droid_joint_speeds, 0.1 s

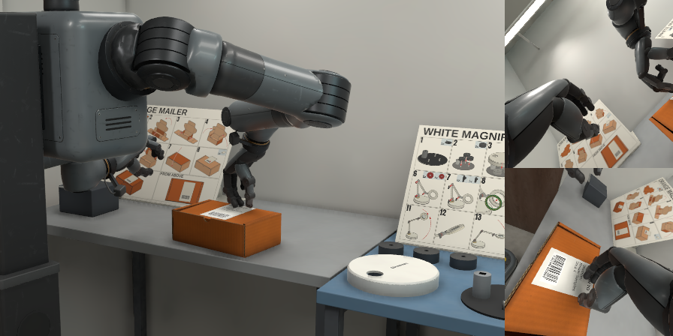R joints 61 46 -74 104 73 -54 -8, 530 -19 94, -1 -20 -98, 24 95 -19, 28, tips 17 23 123, 25 66 124, 6 69 124, -13 40 67. L joints -49 6 -25 144 79 10 -101, 426 173 179, 86 17 -48, -50 14 -86, 26, tips 16 -25 124, 25 -68 125, 6 -68 125, -13 -41 66. Torso joints 750. Base. Camera -765 -1060 494, 77 60 -19, 62 -79 1

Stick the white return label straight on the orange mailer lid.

[0.04, 0.03, 0.03, 0.07, 0.02, -0.05, 0.05, 0.44, 0.000, -0.060, 0.000, 0.010, 0.082, -0.008, 0.000, 0.072, 0.002, 0.000, 0.000, 0.000, -0.04, -0.09, -0.22, -0.13, -2.07, 0.08, 1.86, 0.58, 0.000, 0.050, 0.000, 0.010, -0.060, 0.000, 0.000, -0.060, 0.000, 0.000, 0.000, 0.000, 0.020, 0.000, 0.000, 0.00]
